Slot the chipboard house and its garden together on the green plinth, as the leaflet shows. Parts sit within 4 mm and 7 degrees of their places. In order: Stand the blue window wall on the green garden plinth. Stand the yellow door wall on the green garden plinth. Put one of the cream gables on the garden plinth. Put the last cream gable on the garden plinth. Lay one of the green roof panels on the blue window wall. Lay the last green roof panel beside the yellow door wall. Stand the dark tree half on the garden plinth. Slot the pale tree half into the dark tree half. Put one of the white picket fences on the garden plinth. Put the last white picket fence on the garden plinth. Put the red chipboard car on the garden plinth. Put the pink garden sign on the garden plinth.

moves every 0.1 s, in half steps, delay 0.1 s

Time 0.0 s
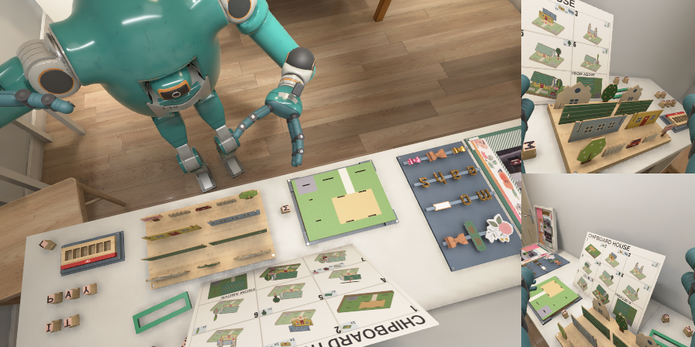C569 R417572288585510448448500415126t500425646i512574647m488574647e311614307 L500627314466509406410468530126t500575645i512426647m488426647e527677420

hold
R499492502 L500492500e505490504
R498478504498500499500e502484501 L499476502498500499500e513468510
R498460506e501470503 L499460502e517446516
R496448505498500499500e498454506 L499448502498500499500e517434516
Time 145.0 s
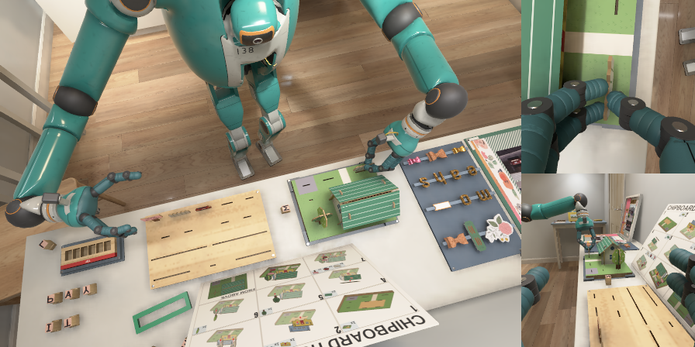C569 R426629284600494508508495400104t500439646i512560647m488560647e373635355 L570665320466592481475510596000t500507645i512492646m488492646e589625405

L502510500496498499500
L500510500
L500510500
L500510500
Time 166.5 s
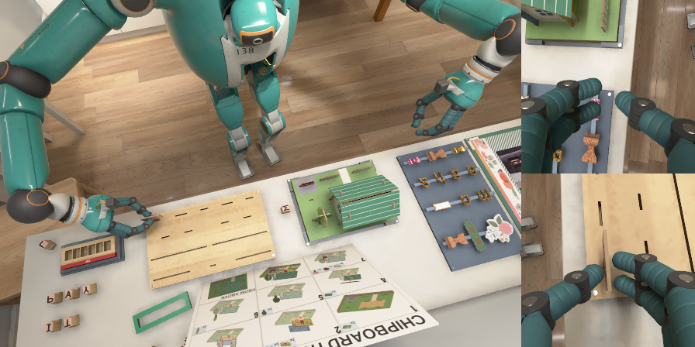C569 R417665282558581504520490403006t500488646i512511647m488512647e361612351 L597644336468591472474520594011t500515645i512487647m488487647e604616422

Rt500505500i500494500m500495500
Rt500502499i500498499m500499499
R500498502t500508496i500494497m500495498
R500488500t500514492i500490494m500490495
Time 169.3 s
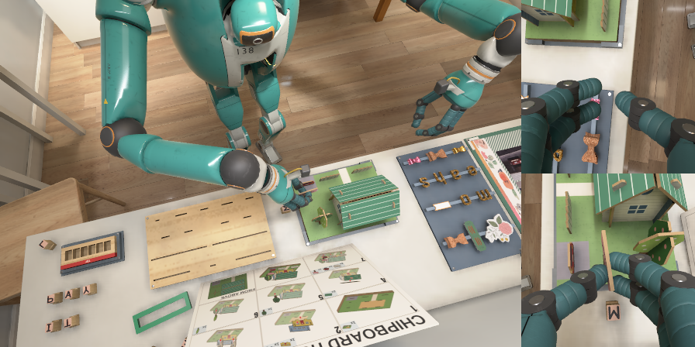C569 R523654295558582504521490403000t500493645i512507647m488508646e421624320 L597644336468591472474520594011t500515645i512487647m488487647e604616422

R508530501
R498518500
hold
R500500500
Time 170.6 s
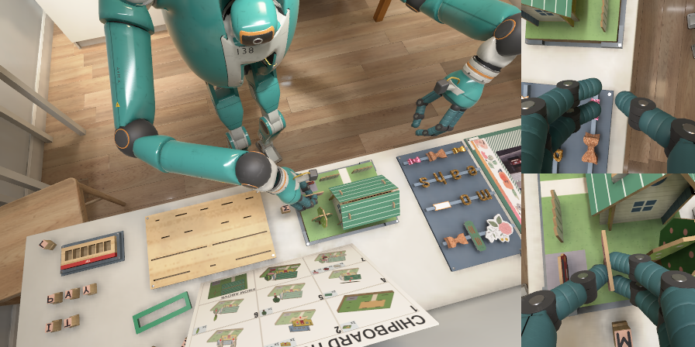C569 R527663296558581500514491401000t500493645i512507647m488508646e423628322 L597644336468591472474520594011t500515645i512487647m488487647e604616422

R500510500
R500508500
R500508500
hold
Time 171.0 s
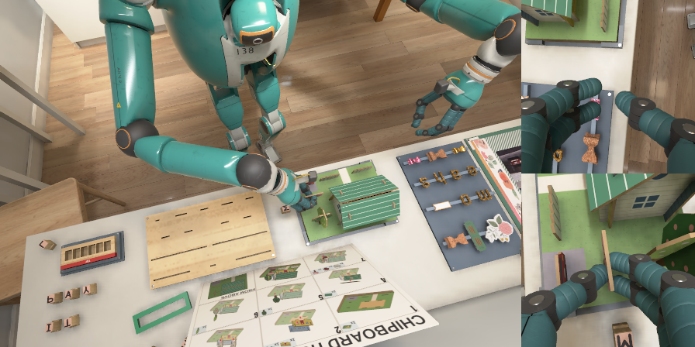C569 R527665296558581500514491401000t500493645i512507647m488508646e423629323 L597644336468591472474520594011t500515645i512487647m488487647e604616422

hold
Rt500512494i500490495m500490495 Lt500504500i500496500m500496500
R500500500t500504499i500496499m500496499 Lt500512500i500487500m500487500
Rt500499500i500501500m500501500 Lt500520500i500479500m500479500
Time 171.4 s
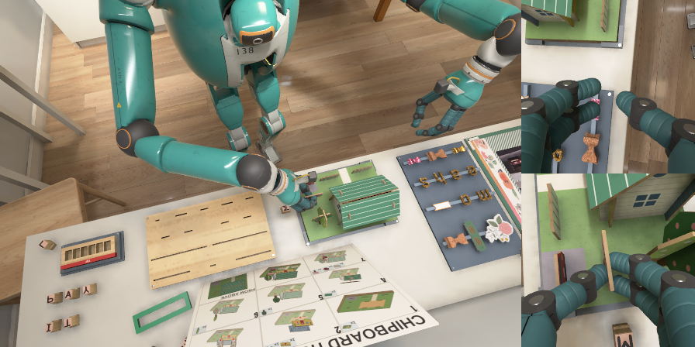C569 R527665296558581500514491401000t500493645i512507647m488508646e423629323 L597644336468591472474520594019t500519646i512483647m488483647e604616422

R500500502t500498500i500502500m500502500 Lt500522500i500477500m500477500
Rt500497500i500503500m500503500
R499496504t500496500i500504500m500504500
R495482503t500488500i500512500m500512500e493486493
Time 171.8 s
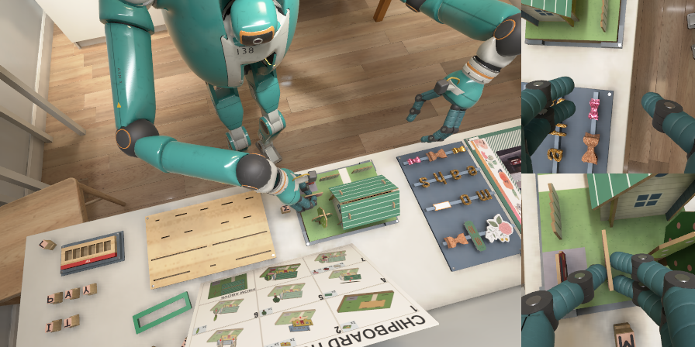C569 R527665297558581500514491401004t500490646i512510647m488511647e423630323 L597644336468591472474520594060t500539646i512462647m488462647e604616422

R489466502t500481500i500519500m500519500
R484448501t500475500i500525500m500525500
R475440502t500479500i500521500m500520500
R459430501
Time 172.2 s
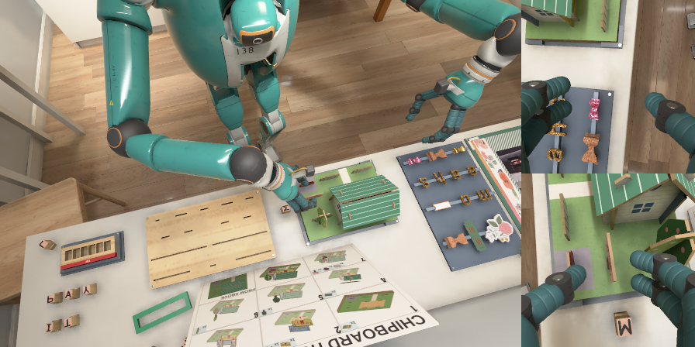C569 R524656297558581500513490401046t500468646i512531647m488531647e421626321 L597644336468591472474520594063t500541646i512460647m488460647e604616422

R441430502
R420440503
R410452503500500502500
R411460501
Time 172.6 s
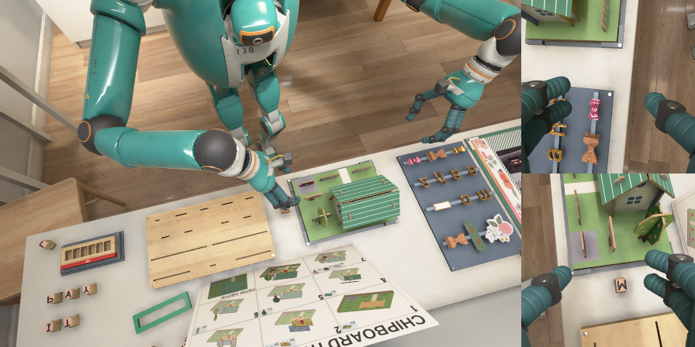C569 R506641298558582499513490401063t500459646i512540647m488540647e405618320 L597644336468590472474520594063t500541646i512460647m488460647e604616422

R421466501
R443476503
R465486502
R484494499
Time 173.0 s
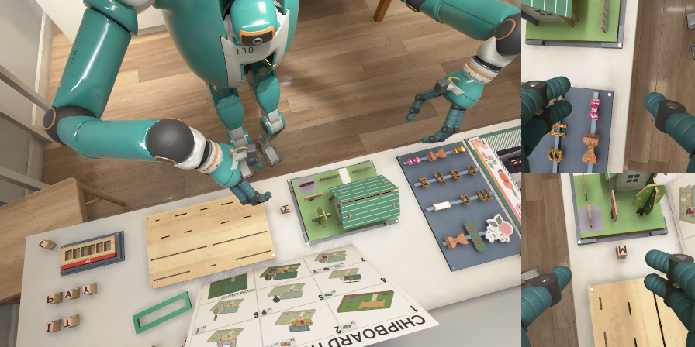C569 R494636298558582499513490401063t500459646i512540647m488540647e395614323 L597644336468590472474521594063t500541646i512460647m488460647e604616422

hold
hold
hold
hold
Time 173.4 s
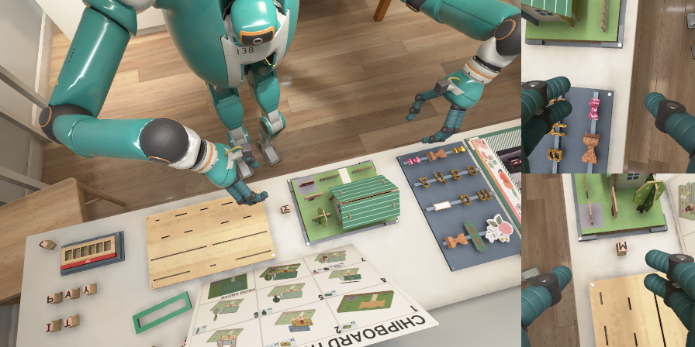C569 R493635298557582500513490401063t500459646i512540647m488540647e393614323 L597644336468591472474520594063t500541646i512460647m488460647e604616422

hold
hold
hold
hold
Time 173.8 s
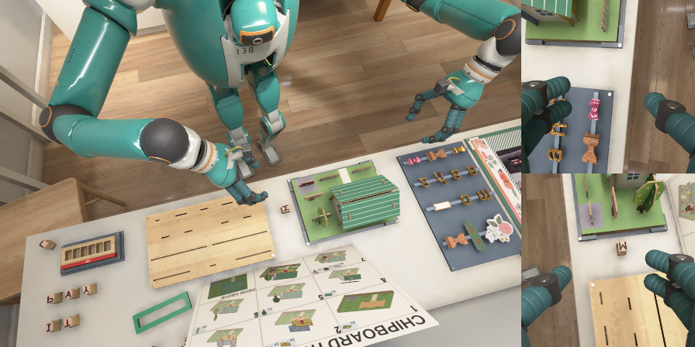C569 R493635298557582500513490401063t500459646i512540647m488540647e393614323 L597644336468591472474520594063t500541646i512460647m488460647e604616422

hold
hold
hold
hold
